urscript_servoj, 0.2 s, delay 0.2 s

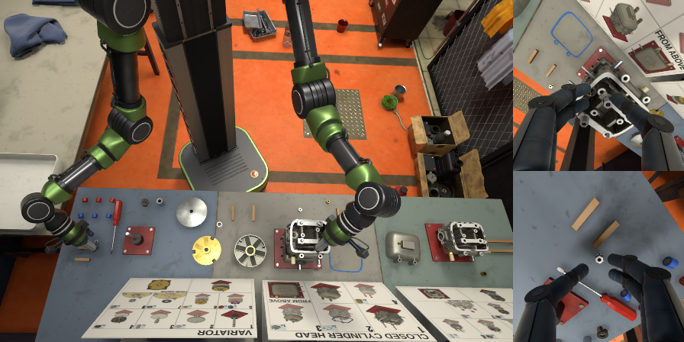R joints 68 11 82 40 -90 95, 324 -618 50, 0 0 -100, -94 -33 0, 25, tips 0 -22 145, 12 20 147, -12 20 147. L joints -11 45 62 37 -91 115, 714 32 254, 1 0 -100, 15 -99 0, 27, tips 0 26 147, 12 -19 147, -12 -19 146. Torso joints 712. Base. Camera 740 -253 1080, -34 23 -91, 48 88 4
servoj([1.1783, 0.1969, 1.4300, 0.7008, -1.5759, 1.6503]) # right
rq_move(204) # right
set_thumb([0.000, -0.022, 0.145]) # right
set_index([0.012, 0.020, 0.147]) # right
set_middle([-0.012, 0.020, 0.147]) # right
servoj([-0.1874, 0.7820, 1.0882, 0.6508, -1.5866, 2.0096]) # left
rq_move(199) # left
set_thumb([0.000, 0.026, 0.147]) # left
set_index([0.012, -0.019, 0.147]) # left
set_middle([-0.012, -0.019, 0.146]) # left
set_torso([0.712])
set_base([0.000, 0.000, 0.0000])

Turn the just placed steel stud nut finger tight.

servoj([1.1769, 0.1969, 1.4297, 0.7001, -1.5748, 1.6513]) # right
rq_move(202) # right
set_thumb([0.000, -0.022, 0.146]) # right
set_index([0.012, 0.021, 0.147]) # right
set_middle([-0.012, 0.021, 0.147]) # right
servoj([-0.2066, 0.7687, 1.1070, 0.6460, -1.5843, 2.0272]) # left
rq_move(205) # left
set_thumb([0.000, 0.022, 0.146]) # left
set_middle([-0.012, -0.020, 0.146]) # left
set_base([0.000, 0.000, -0.0001])
